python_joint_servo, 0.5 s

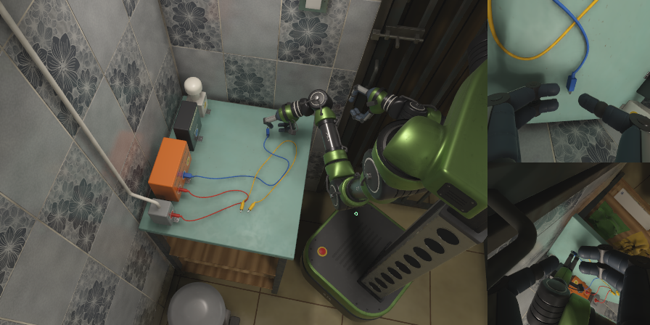R joints -34 -43 143 -64 -43 -95, 377 -140 955, 67 18 -72, -73 32 -60, 24, tips 0 -21 130, 12 20 130, -12 20 130. L joints -35 10 90 -61 -87 -96, 561 62 835, 33 22 -92, 57 73 38, 23, tips 0 21 129, 12 -20 131, -12 -20 131. Torso joints 609. Base. Camera 36 731 2156, 34 -32 -89, -71 -70 -2
right.servo_j([-0.596, -0.755, 2.500, -1.115, -0.747, -1.666])
right.gripper.move(0.024)
right.move_thumb(0.000, -0.021, 0.130)
right.move_index(0.012, 0.020, 0.130)
right.move_middle(-0.012, 0.020, 0.130)
left.servo_j([-0.615, 0.181, 1.570, -1.073, -1.514, -1.676])
left.gripper.move(0.023)
left.move_thumb(0.000, 0.021, 0.129)
left.move_index(0.012, -0.020, 0.131)
left.move_middle(-0.012, -0.020, 0.131)
torso.move(0.609)
base.move(0.000, 0.000, 0.000)

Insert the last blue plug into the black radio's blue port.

right.move_middle(-0.012, 0.021, 0.131)
left.servo_j([-0.577, 0.167, 1.540, -1.056, -1.408, -1.686])
left.gripper.move(0.010)
left.move_thumb(0.000, 0.013, 0.128)
left.move_index(0.012, -0.012, 0.130)
left.move_middle(-0.012, -0.012, 0.130)
